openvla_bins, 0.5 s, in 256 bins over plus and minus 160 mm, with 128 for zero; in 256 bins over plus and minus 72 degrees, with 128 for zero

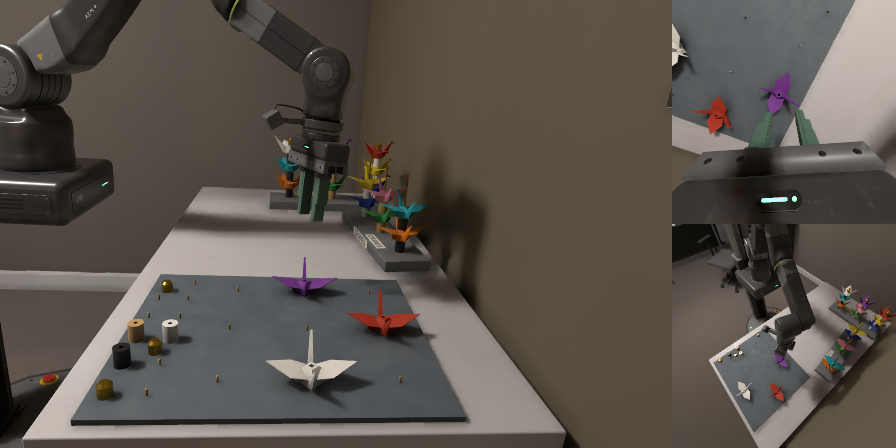R -43 -23 804, -14 96 25, -57 -29 77, 32. Base. Camera 381, 7 -95 -31

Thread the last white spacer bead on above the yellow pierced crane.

62 159 66 118 104 134 75 128 128 128
